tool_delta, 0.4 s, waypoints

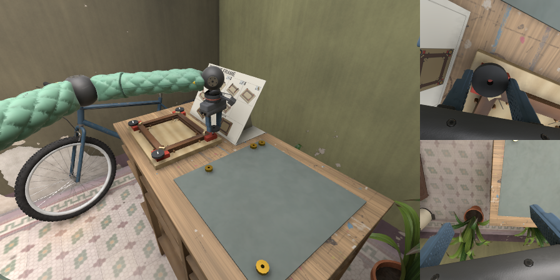R 319 37 247, 0 100 0, -77 0 64, 110. L 5 429 768, 0 100 -1, -71 0 -70, 49. Base. Camera 519, -1 54 84, 100 3 0

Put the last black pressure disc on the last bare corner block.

R500499500 L489496504500499500490 B500500500
